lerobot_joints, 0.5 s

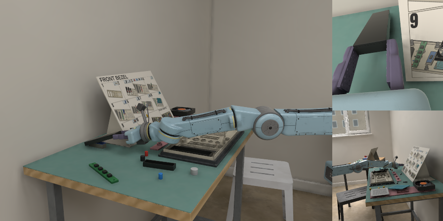R joints 0 84 -5 18 -94 22 -88, 970 -82 59, 92 -36 -16, -37 -93 0, 41. Torso joints 420. Base. Camera 806 896 352, 0 -98 -21, -100 0 0
{"j1.pos": 0.3, "j2.pos": 83.8, "j3.pos": -5.3, "j4.pos": 17.9, "j5.pos": -94.5, "j6.pos": 22.3, "j7.pos": -87.5, "grip.pos": 57, "t1.pos": 420.0, "forward.pos": 0.0, "left.pos": 0.0, "turn_left.pos": 0.0}

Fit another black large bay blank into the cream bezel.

{"j1.pos": -8.1, "j2.pos": 73.3, "j3.pos": -21.2, "j4.pos": 41.4, "j5.pos": -101.6, "j6.pos": 22.9, "j7.pos": -62.5, "grip.pos": 44, "t1.pos": 418.0, "forward.pos": 0.0, "left.pos": 0.0, "turn_left.pos": 0.0}
